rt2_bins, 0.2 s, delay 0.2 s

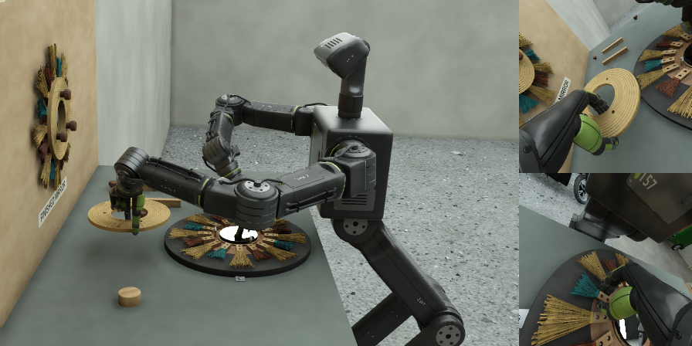R 268 -39 876, 0 -1 -100, -92 39 0, 13, tips 15 32 124, 24 61 125, 6 60 125, -10 43 56, -22 41 51. L 570 178 947, 1 -7 -100, -26 96 -7, 50, tips 15 -14 124, 23 -79 125, 6 -79 125, -10 -43 56, -22 -42 51. Base. Camera 382 1677 1580, -7 -95 -31, -100 6 6

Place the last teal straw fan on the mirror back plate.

0 128 128 130 128 128 128 205 128 128 128 128 128 128 128 128 128 128 128 128 128 128 128 127 128 128 128 128 128 163 128 128 128 128 128 128 128 128 128 128 128 128 128 128 128 128 128 128
